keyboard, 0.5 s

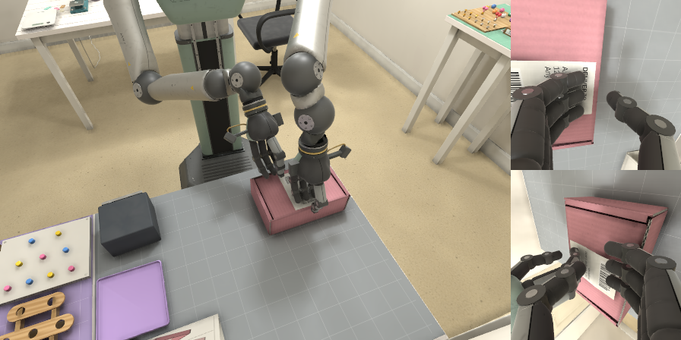R 40 571 476, 31 75 -58, -37 66 66, 22, tips 0 -21 145, 23 18 146, 0 19 146, -23 19 147. L 121 594 396, 7 98 -20, 33 -21 -92, 25, tips 0 22 145, 23 -21 146, 0 -21 146, -23 -21 146. Base. Camera 686, -2 77 64, 100 2 0

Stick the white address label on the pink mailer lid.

R> a7 f21 s32 i3 q10 j2 x1 L> w1 z6 index 0 0 1
